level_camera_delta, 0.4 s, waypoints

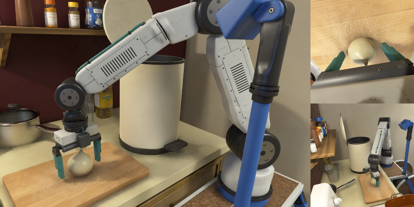R -207 395 608, 4 100 1, 67 -4 74, 110. Camera 1359, 1 30 95, 100 -5 0

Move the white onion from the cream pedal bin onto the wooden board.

R497438500
